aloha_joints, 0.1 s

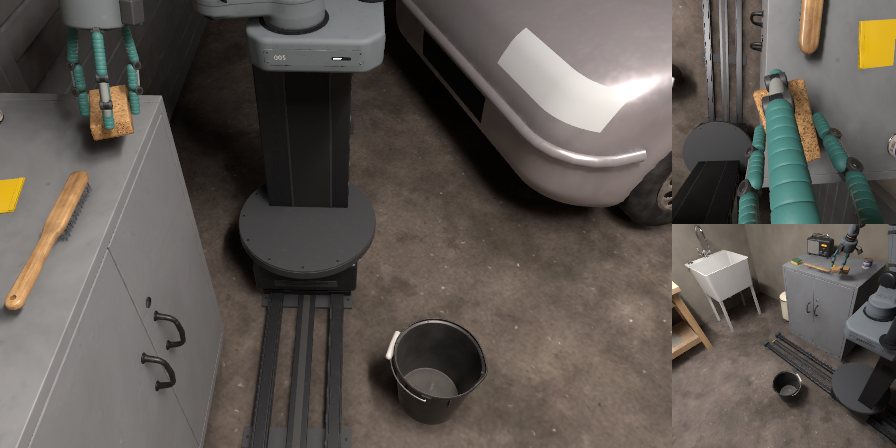R joints 80 -61 9 104 -11 57 -84, 473 -269 991, 31 -5 -95, 71 -65 27, 74. Torso joints 676. Base. Camera 1220 125 1539, -68 -2 -73, -3 100 0
[1.392, -1.070, 0.162, 1.816, -0.200, 0.989, -1.471, 0.58, 0.676, 0.000, 0.000, 0.000]

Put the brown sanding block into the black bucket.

[1.303, -1.109, 0.104, 1.845, -0.249, 1.030, -1.304, 0.51, 0.676, 0.000, 0.000, 0.000]
